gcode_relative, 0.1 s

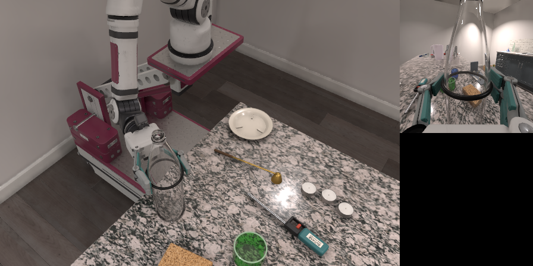R 632 -556 1082, 93 -38 0, -38 -93 0, 85. Camera 986 -896 1752, -41 54 -74, 79 61 0

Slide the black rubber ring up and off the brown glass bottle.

G91 G1 X0.0 Y0.0 Z0.0 A0.0 B0.0 C0.0 S96.0
